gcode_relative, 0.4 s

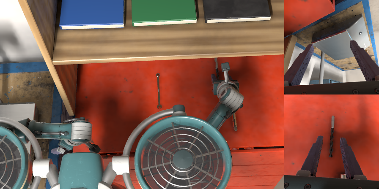R 546 -423 67, 74 -1 -67, -1 -100 0, 36. L 331 128 70, 27 46 -85, -90 43 -5, 80. Camera -237 -190 1409, 48 3 -88, -3 -100 -5

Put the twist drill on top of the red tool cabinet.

T1 G91 G1 X13.8 Y-1.5 Z-23.9 A0.0 B0.0 C0.5 S36.4
T2 G91 G1 X0.0 Y-0.1 Z0.0
